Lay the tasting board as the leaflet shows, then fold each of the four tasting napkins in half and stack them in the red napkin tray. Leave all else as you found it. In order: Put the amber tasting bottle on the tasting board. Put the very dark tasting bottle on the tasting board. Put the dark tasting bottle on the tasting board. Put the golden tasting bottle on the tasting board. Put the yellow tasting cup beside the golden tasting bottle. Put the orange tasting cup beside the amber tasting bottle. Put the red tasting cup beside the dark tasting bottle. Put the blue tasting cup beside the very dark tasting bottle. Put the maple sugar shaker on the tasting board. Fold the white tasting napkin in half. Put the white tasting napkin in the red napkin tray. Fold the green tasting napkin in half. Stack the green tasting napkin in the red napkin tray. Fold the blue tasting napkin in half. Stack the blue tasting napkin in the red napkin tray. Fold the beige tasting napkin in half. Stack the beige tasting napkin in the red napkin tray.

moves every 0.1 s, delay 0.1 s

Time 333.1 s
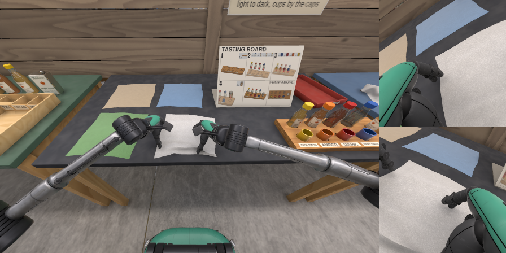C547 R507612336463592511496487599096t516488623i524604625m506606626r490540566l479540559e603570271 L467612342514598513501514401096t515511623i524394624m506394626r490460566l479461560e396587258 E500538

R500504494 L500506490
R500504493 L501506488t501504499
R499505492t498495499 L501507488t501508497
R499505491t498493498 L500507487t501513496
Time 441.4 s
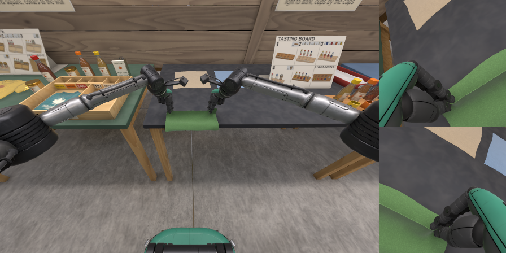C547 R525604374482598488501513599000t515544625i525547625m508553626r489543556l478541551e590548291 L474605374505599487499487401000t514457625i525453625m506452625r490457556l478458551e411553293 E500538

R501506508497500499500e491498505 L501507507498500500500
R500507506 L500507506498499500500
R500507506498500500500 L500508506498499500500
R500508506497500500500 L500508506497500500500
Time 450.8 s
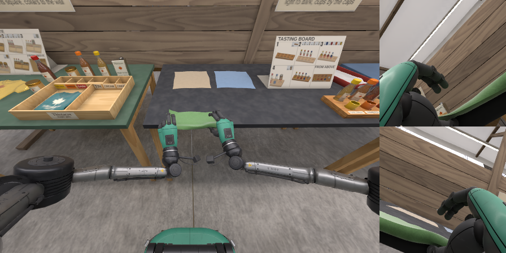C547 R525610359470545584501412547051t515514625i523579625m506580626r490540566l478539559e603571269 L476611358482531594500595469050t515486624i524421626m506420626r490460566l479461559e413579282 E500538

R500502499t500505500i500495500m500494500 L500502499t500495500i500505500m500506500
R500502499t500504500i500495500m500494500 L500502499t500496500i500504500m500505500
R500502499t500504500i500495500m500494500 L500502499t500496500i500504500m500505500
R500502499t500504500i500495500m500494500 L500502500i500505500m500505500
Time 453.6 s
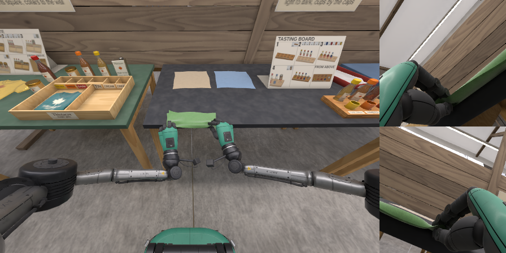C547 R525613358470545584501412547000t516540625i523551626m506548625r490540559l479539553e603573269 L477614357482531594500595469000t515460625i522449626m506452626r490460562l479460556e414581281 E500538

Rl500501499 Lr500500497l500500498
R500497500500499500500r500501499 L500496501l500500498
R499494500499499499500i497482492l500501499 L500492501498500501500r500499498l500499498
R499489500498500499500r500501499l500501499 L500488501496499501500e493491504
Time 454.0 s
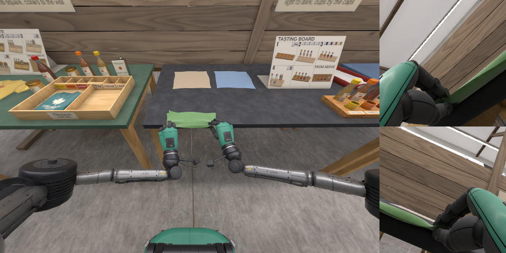C547 R525613358470545584501412547000t516540625i522552626m506548625r490541557l478541551e603573269 L477614357482531594500595469000t515460625i522449626m506452626r490460558l479460553e414581281 E500538

R500485500497500500500r499502499 L500484501495499500500l500499499
R500483500496499500500i495483492 L500481502495499500500r499499499l500499499
R499481500495499499500 L500480502494499500500
R500480501495500499500i495483492e508485500 L500478504493499500500r500498499
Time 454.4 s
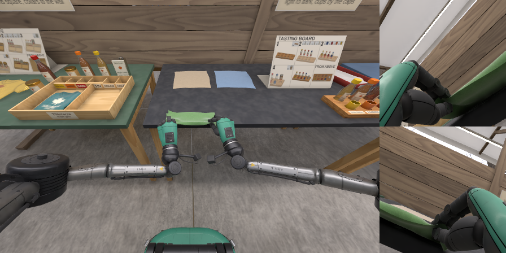C547 R525607358470549582500414551000t517540625i524551626m506547625r490543556l478542551e606569268 L476608357481537591500593463000t515460625i522449626m506452626r490459557l478459551e411577282 E500538

R500479503494500499500 L500477506492499500500
R500476507493499499500i497482492 L500475509491499500500
R500474510492499499500 L500475511489499500500e494484507
R500474512492499499500 L501473512490499500500e496483508
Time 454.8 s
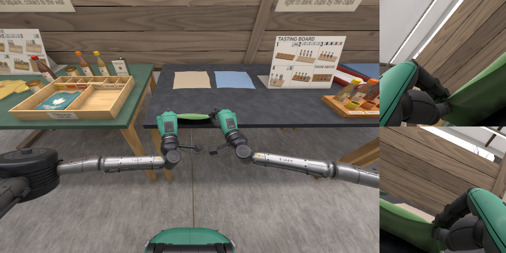C547 R524599359470556577498419559000t519540625i525551626m506546625r489543556l478542551e609563268 L476599360479547586500588452000t515460625i522449626m506452626r490458556l478458551e408573283 E500538

R500475512492499499500 L501474512490499500500e498485507
R500474511492500499500 L500474512490499500500e499486507
R501474511493500499500 L500474511491499500500e500486507
R500474510494499499500 L500474510491499501500e501486507
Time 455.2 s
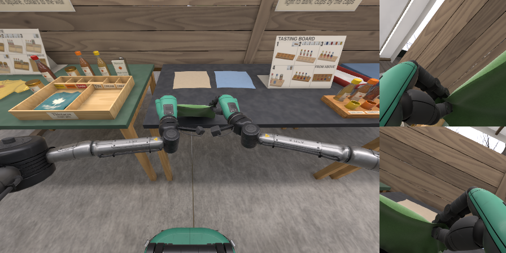C547 R525588364470566569497427568000t518541625i524552626m506546625r489543556l478542551e610556270 L477588365478560577501579439000t516460625i522448626m506452626r490458556l478458551e406566286 E500538

R500472508495499499500 L500473509492499501500e501486507
R499472504495500498500 L499472505493499501500e500486506
R497471501 L498471502494500501500e499486504
R494470498498501498500 L495470500496500501500e497485502
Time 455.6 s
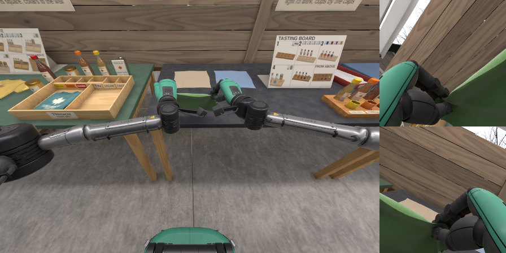C547 R525577367471572563495433574000t519541625i524552626m506546625r489543556l478542551e611548272 L476577368476568569501571430000t516460625i522448626m506452626r490458556l478458551e407559289 E500538

R492471495498501498500 L493470498497500501500e495486501
R490471492498501498500 L490471497497500501500e493486500
R488472491499502498500 L489472496497500502500
R486473490499502498500 L487473496497500502500
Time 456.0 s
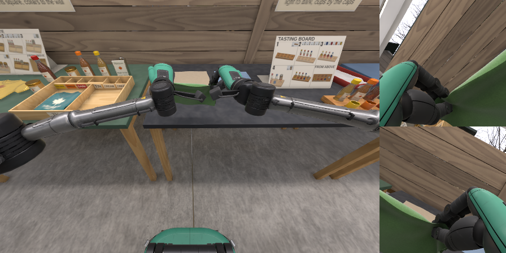C547 R521565365474574562494435576000t519541625i524552626m506546625r489543556l478542551e610542275 L474565368475572565500567426000t516460625i522448626m506452626r490458556l478458551e404554290 E500538

R485474490499502498500 L486474496
R484476490499502498500 L485476496498500501500
R483478490e489486511 L484479495498500502500
R482480490499501499500 L483480495498500502500
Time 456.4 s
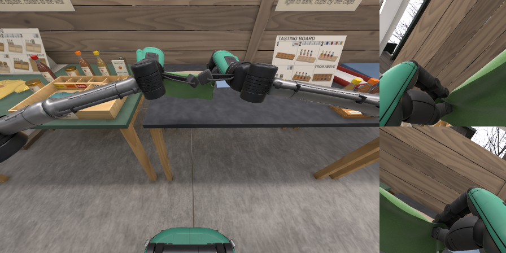C547 R515554361478576561495436577000t519541625i524552626m506546625r489543556l478542551e606538279 L468554366473573563499565424000t516460625i522448626m506452626r490458556l478458551e400549288 E500538

R481482489498502498500 L482481495498501501500
R478483489 L480483494498501501500
R476484489499501499500 L477484494499500502500e482489486
R475485489499501499500 L476486494499501502500
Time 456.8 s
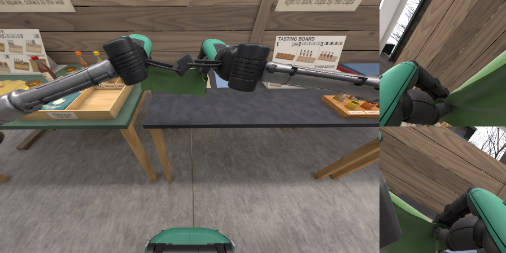C547 R507547357480577560495438578000t519541625i524552626m506546625r489543556l478542551e600532285 L460547364472574561496562422000t516460625i522448626m506452626r490458556l478458551e394545284 E500538

R475486489499502499500 L476487494
R478490491e480489512 L479490494499500501500
R483493493499501500500 L484493495
R492497496 L492496498
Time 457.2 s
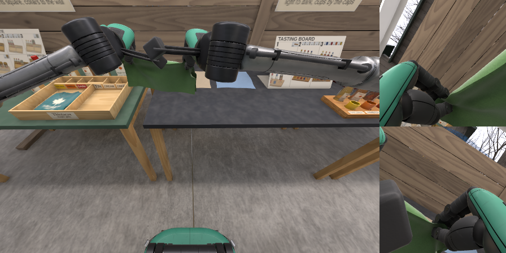C547 R497541353482578560496439579000t519541625i524552626m506546625r489543556l478542551e591528291 L450541362471575560495561421000t516460625i522448626m506452626r490458556l478458551e387542277 E500538

hold
R501499500 L501500500
hold
L500500499500501500500
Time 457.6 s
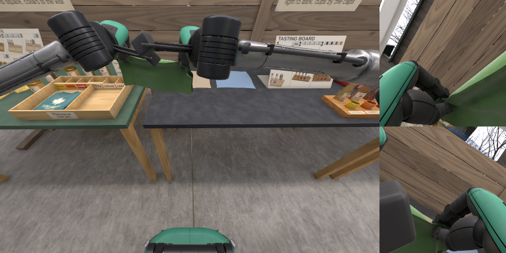C547 R495540352483579559497439580000t519541625i524552626m506546625r489543556l478542551e588527292 L448540361471575560495561421000t516460625i522448626m506452626r490458556l478458551e386541276 E500538

hold
hold
hold
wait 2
B501499500
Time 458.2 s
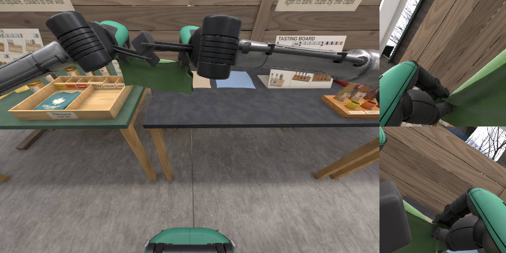C547 R495540352483579559497439579000t519541625i524552626m506546625r489543556l478542551e589527292 L448540361471575560494561421000t516460625i522448626m506452626r490458556l478458551e386541275 E500538

B502496499
B504491497
B507486496
B510482495
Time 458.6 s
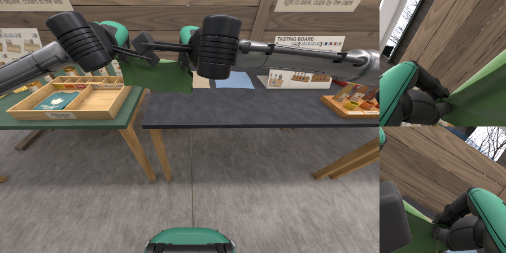C547 R495540352483579559496439579000t519541625i524552626m506546625r489543556l478542551e589527292 L448540361472575560494561421000t516460625i522448626m506452626r490458556l478458551e386541275 E500538

B512478494
B514473493
B516468491
B518464490
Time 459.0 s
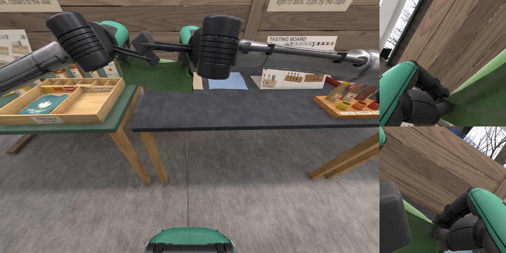C547 R495540352483579559496439579000t519541625i524552626m506546625r489543556l478542551e589527292 L448540361472575560494561421000t516460625i522448626m506452626r490458556l478458551e386541275 E500538

B521460489
B523456488
B524453487
B525450486
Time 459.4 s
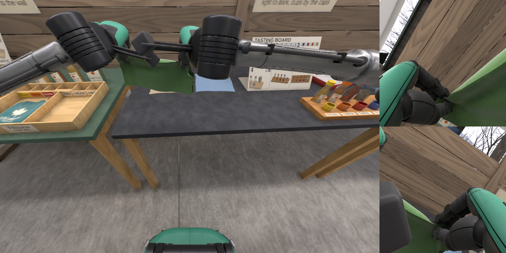C547 R495540352483579559496439579000t519541625i524552626m506546625r489543556l478542551e589527292 L448540361472575560494561421000t516460625i522448626m506452626r490458556l478458551e386541275 E500538

B527446485
B529443484
B530441484
Rm498487492 B531439483
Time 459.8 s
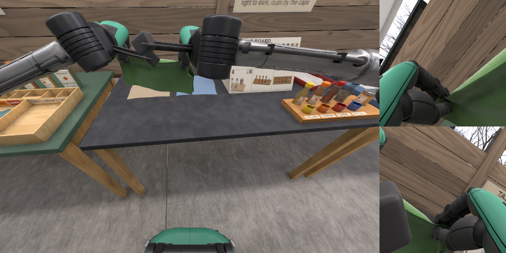C547 R495540352483579559496439579000t519541625i524552626m506546625r489543556l478542551e589527292 L448540361472575560494561421000t516460625i522448626m506452626r490458556l478458551e386541276 E500538

B532437483
B533435482
B534434482
B534433481
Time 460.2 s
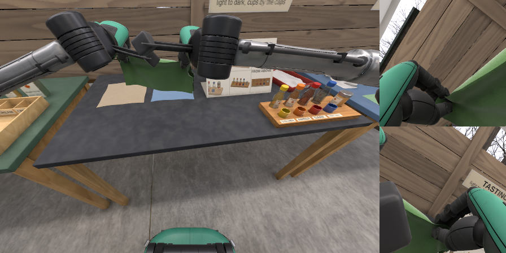C547 R495540352483579559496439579000t519541625i524552626m506546625r489543556l478542551e589527292 L448540361471575560494561421000t516460625i522448626m506452626r490458556l478458551e386541275 E500538

B534433481
B534432481
B534432481
B534433482
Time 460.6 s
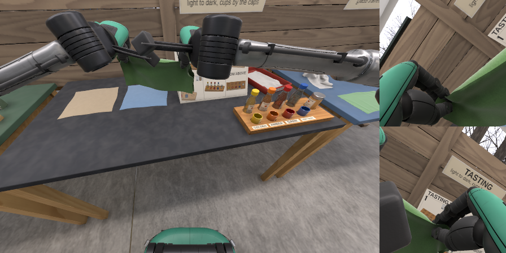C547 R495540352483579559496439579000t519541625i524552626m506546625r489543556l478542551e589527292 L448540361471575560494561421000t516460625i522448626m506452626r490458556l478458551e386541275 E500538

B534434482
B534434482
B533436482
B531438483
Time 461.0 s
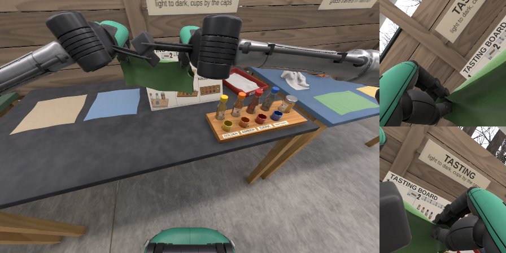C547 R495540352483579559496439579000t519541625i524552626m506546625r489543556l478542551e589527292 L448540361471575560494561421000t516460625i522448626m506452626r490458556l478458551e386541275 E500538

B530440483
B529442484
B528445485
B527448486
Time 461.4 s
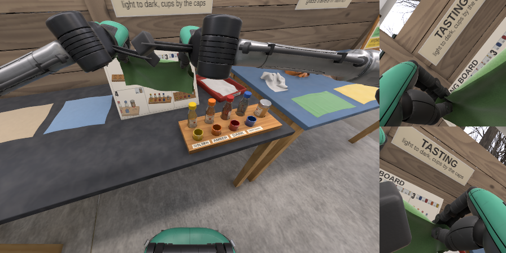C547 R495540352483579559497439579000t519541625i524552626m506546625r489543556l478542551e588527292 L448540361471575560494561421000t516460625i522448626m506452626r490458556l478458551e385541275 E500538

B525451486
B523455487
B521458489
B520462490
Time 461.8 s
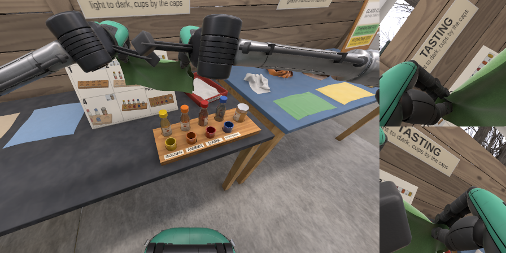C547 R495540352483579559497440580000t519541625i524552626m506546625r489543556l478542551e588527291 L448540361471575560494561421000t516460625i522448626m506452626r490458556l478458551e385541275 E500538

B518466491
B515471491
B513475493
B511480494
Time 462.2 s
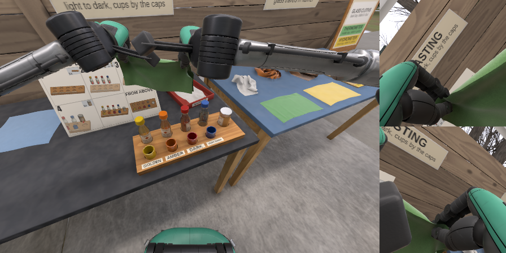C547 R495540352483579559497440580000t519541625i524552626m506546625r489543556l478542551e588527291 L448540361471575560494561421000t516460625i522448626m506452626r490458556l478458551e385541275 E500538

B508484496
B505489497
B503494498
B503497499
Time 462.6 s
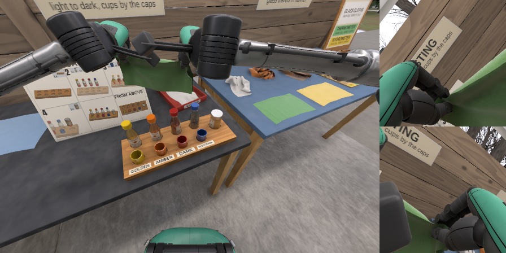C547 R495540352483579559497439580000t519541625i524552626m506546625r489543556l478542551e588527291 L448540361471575560494561421000t516460625i522448626m506452626r490458556l478458551e385541275 E500538

B506497498
B511495495
B518492492
B525488490
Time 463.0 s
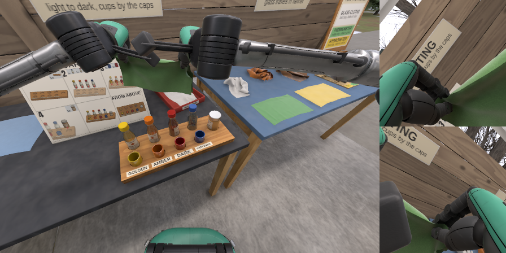C547 R495540352483579560496439579000t519541625i524552626m506546625r489543556l478542551e589527292 L448540361472575560494561421000t516460625i522448626m506452626r490458556l478458551e386542276 E500538

L502501503 B530486488
B533484486
B535483485
B536482485
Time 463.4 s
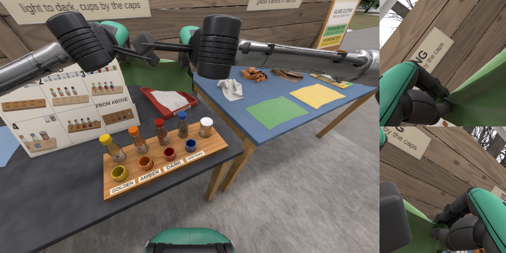C547 R495540352483579559497439579000t519541625i524552626m506546625r489543556l478542551e589527292 L448540361471575560494561421000t516460625i522448626m506452626r490458556l478458551e386541275 E500538

B536483485
B535483485
B532485486
B527487489
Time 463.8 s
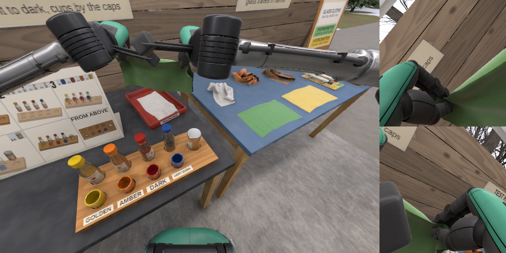C547 R495540352483579559497439580000t519541625i524552626m506546625r489543556l478542551e588527291 L448540361471575560494561421000t516460625i522448626m506452626r490458556l478458551e386541275 E500538

B521490491
B515493494
B508496497
hold
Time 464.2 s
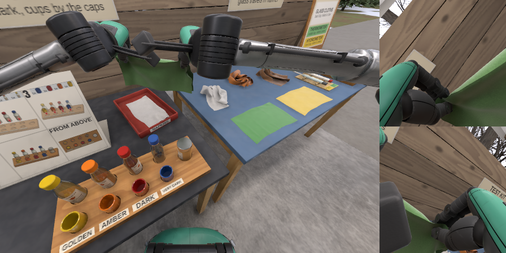C547 R495540352483579559497440580000t519541625i524552626m506546624r489543556l478542551e588527291 L448541361471575560494561421000t516460625i522448626m506452626r490458556l478458551e385541275 E500538

hold
hold
hold
hold
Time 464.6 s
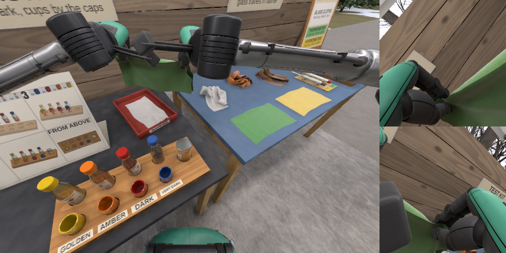C547 R495540352483579559496439579000t519541625i524552626m506546624r489543556l478542551e589527292 L448540361471575560494561421000t516460625i522448626m506452626r490458556l478458551e386542276 E500538

hold
hold
hold
hold
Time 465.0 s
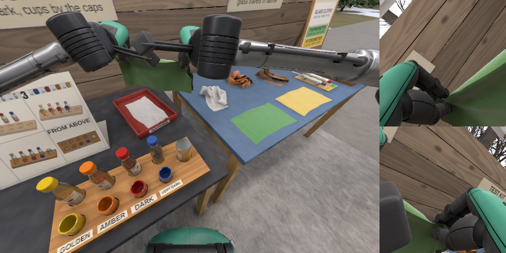C547 R495540352483579559497439579000t519541625i524552626m506546624r489543556l478542551e589527292 L448540361471575560494561421000t516460625i522448626m506452626r490458556l478458551e386541275 E500538

hold
hold
hold
hold
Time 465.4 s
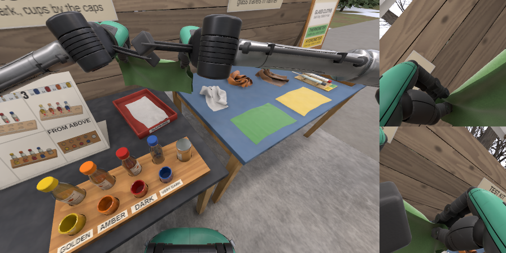C547 R495540352483579559497439579000t519541625i524552626m506546624r489543556l478542551e589527292 L448540361471575560494561421000t516460625i522448626m506452626r490458556l478458551e386541275 E500538

hold
hold
hold
hold
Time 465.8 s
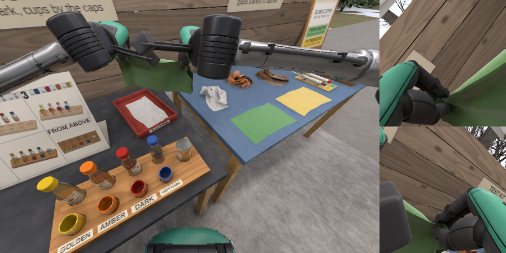C547 R495540352483579559497439579000t519541625i524552626m506546624r489543556l478542551e589527292 L448540361471575560494561421000t516460625i522448626m506452626r490458556l478458551e386541275 E500538

hold
hold
hold
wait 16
R495500498496502502500 L497500501497502502500
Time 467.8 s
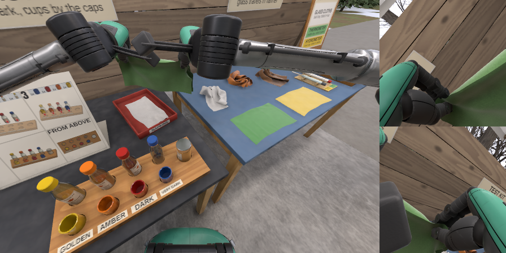C547 R495540352483579559497439579000t519541625i524552626m506546624r489543556l478542551e589527292 L448540361471575560494561421000t516460625i522448626m506452626r490458556l478458551e386541275 E500538

R490499495493504504500 L494499502493504504500
R484499493489506505500 L490499503489506506500
R481500493486507506500 L488500504487508507500
R479501493486508506500 L488500505486509508500
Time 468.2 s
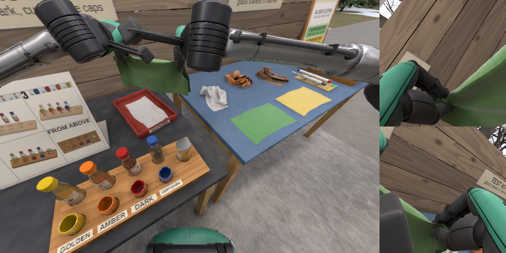C547 R491540350482583552504447585000t519541625i524552626m506546624r489543556l478542551e583526294 L446541362470578554487553416000t516460625i522448626m506452626r490458556l478458551e385540274 E500538

R480502493486508506500 L488501506487508508500
R481502493486507506500e474496507 L489501506487508507500
R482502494487507506500 L489502506488508506500
R482502495488507506500 L489502507489508507500
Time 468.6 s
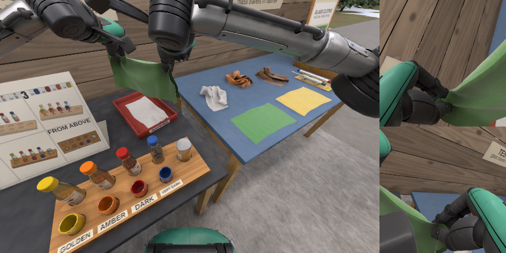C547 R482542346478591536518467593000t519541625i525552626m506546624r489543556l478542551e572525298 L440542364467585542471533410000t516460625i522448626m506452626r490458556l478458551e384537274 E500538

R482504496488506506500 L489504507489507507500t503468484
R482505497489506506500 L489505508489507506500
R483505497490506506500 L489505508490506506500
R483505497490506505500 L489505508490506506500
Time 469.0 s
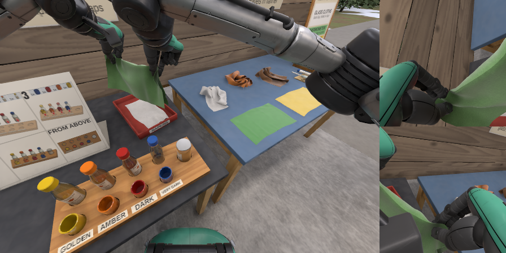C547 R474543344473594522529486595000t519541625i525552626m506546624r489543556l478542551e562526300 L435544367463587531459514410000t516460625i522448626m506452626r490458556l478458551e386536276 E500538

R484505498491506505500e484494500 L489505508491506505500
R485506499492505505500e487490499 L489506508492506505500
R486506499493505504500e488494499 L490506509493505505500
R486507499493505504500 L490506510494505505500
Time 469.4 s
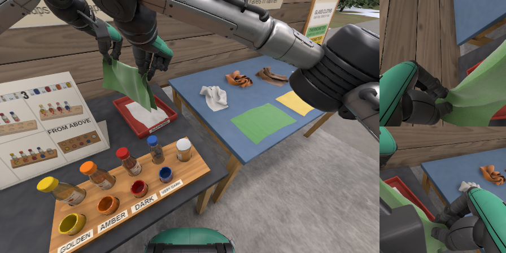C547 R467546343467594512538501593000t519541625i525552626m506546624r489543556l478542551e554525301 L431546370458588523450499413000t516460625i522448626m506452626r490458556l478458551e388535279 E500538

R486507500494504504500 L490507509494505504500
R487507501494504504500 L490508509495504504500
R488508501495504504500 L491508510496504504500
R489509501496504503500 L491508510496504503500
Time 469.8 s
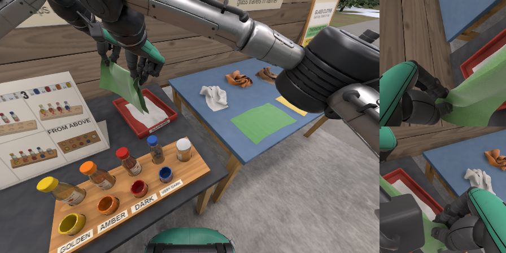C547 R461549343462593506543512589000t519541625i525552626m506546624r489543556l478542551e548526301 L426549374454587518445488418000t516460625i522448626m506452626r490458556l478458551e391534281 E500538

R489509503497503502500 L490509510497503503500
R488511504498503502500e489500499 L490511511498503503500
R488513505498503503500e492495498 L490513512498503503500e504500504
R488515506498503503500e492493498 L490516512498503502500
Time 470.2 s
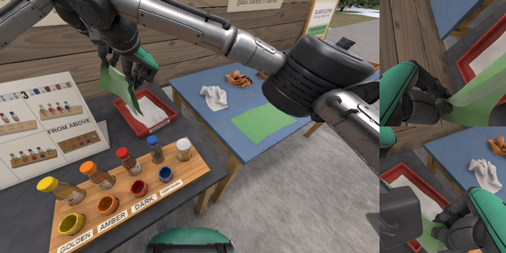C547 R456553344459591503547518586000t519541625i525553626m506545624r489543556l478542551e543527300 L422553378451585516441481421000t516460625i522448626m506452626r490458556l478458551e393535283 E500538

R488517508498503502500e490494497 L490516513498503502500
R488521510498503502500e489496497 L490521513498503502500
R488521512e487498497 L489521514499503502500
R488522512499502501500e486505497 L490524515
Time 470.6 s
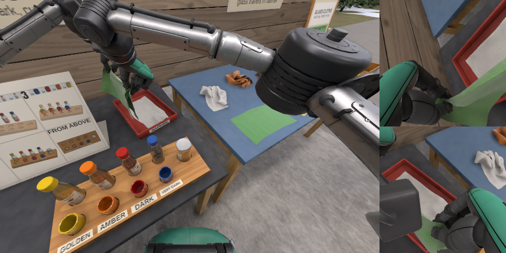C547 R450561348456590502550523583000t519541625i525553626m506545624r489543556l478542551e538525299 L418561384449585515439476425000t516460625i522448626m506452626r490458556l478458551e396536285 E500538

R489522513499502501500e486510497 L490523514500502501500
R491520511e487510498 L492519512
R493515508500501501500 L494514509500501501500
R497508504 L497508505
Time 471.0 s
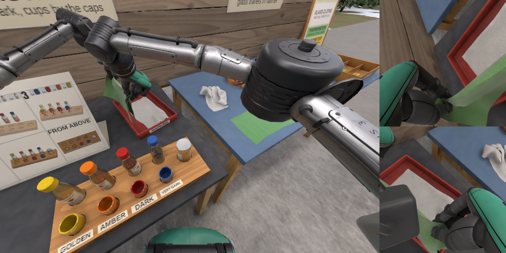C547 R445570353455589502552525582000t519541625i525553626m506545624r489543556l478542551e532528298 L414570389448584516437475427000t516460625i522448626m506452626r490458556l478458551e398538287 E500538

hold
hold
hold
hold
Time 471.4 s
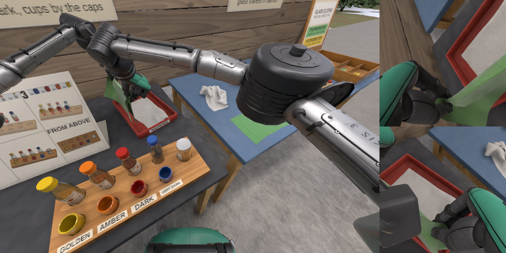C547 R444572354454589502552525581000t519541625i525553626m506545624r489543556l478542551e531529298 L413572391448584516437474427000t516460625i522448626m506452626r490458556l478458551e399539288 E500538

R500500500
hold
hold
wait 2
R502503501501500499500 L501504501501500499500
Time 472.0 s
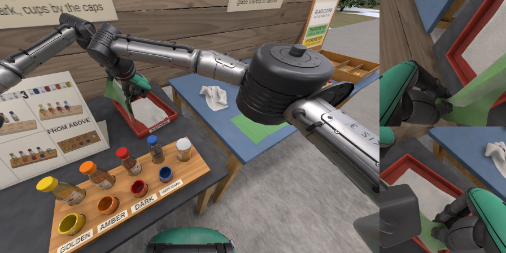C547 R444572354454589502552525581000t519541625i525553626m506545624r489543556l478542551e531529298 L413572391448584516437474427000t516460625i522448626m506452626r490458556l478458551e399539288 E500538

R503508503503500497500 L503509503503500497500
R504514505504500496500 L504514505504500496500
R504517505504500495500 L504517506504500495500
R505518505504500495500 L504518506504500496500
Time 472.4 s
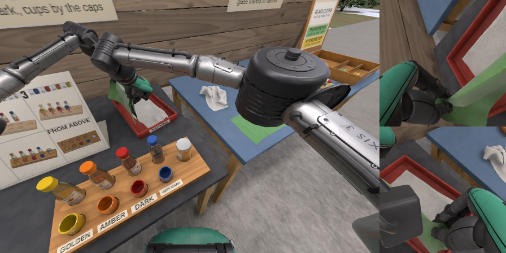C547 R446577356458591506553519582000t519541625i525553626m506545624r489543556l478542551e530530298 L414577392451585519436480426000t516460625i522448626m506452626r490458556l478458551e398541287 E500538

R505518504504500496500 L504518505504500496500
R505517504503500497500e500513501 L505517504503500496500
R506516504502500497500e501514501 L505516504503501497500
R506515504502500498500 L506516505502501498500
